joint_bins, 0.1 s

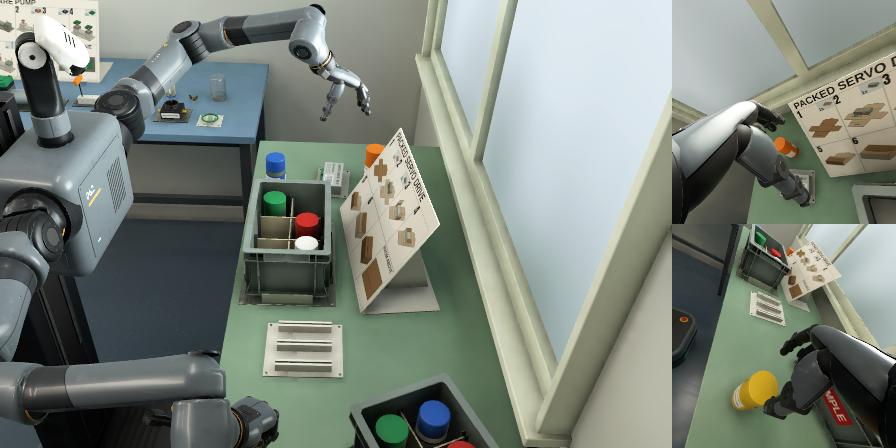R joints 17 85 -3 87 118 -85 -61, 507 -476 1025, 0 0 -100, 42 91 0, 49, tips 17 2 123, 28 90 125, 6 44 75, -13 40 66. L joints 86 92 -66 87 -102 80 -134, 603 390 1174, 0 1 -100, -87 -50 0, 96, tips 17 13 122, 29 -106 123, 6 -107 125, -18 -107 121. Torso joints 648. Base. Camera 650 -1011 1894, -3 79 -61, 100 7 4

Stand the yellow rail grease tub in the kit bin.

128 128 128 127 128 127 127 129 128 128 128 128 128 128 128 128 128 128 128 128 128 128 128 128 128 128 128 255 128 128 128 128 128 128 128 128 128 128 128 128 128 128 128 128
